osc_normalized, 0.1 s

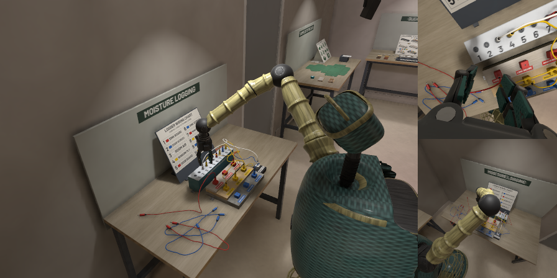R 718 -392 237, 1 1 -100, -82 -57 -2, 52. Base. Camera 228 808 1166, 31 -80 -52, -94 -33 -5

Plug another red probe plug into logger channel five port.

[0.090, 0.107, 0.043, -0.098, -0.077, 0.055, 0.07, 0.000, 0.000, 0.000]
